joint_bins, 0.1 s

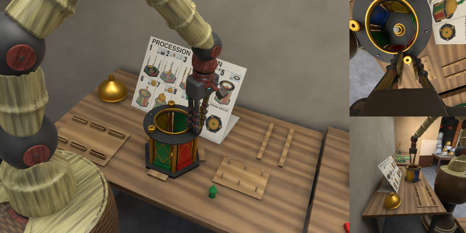R joints 19 6 33 100 1 41 -96, 507 -159 198, 0 1 -100, 98 -22 0, 23. Torso joints 241. Base. Camera -234 -559 929, 64 42 -65, 58 -81 4

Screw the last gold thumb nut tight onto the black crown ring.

128 128 128 128 128 128 171 29 128 128 128 128
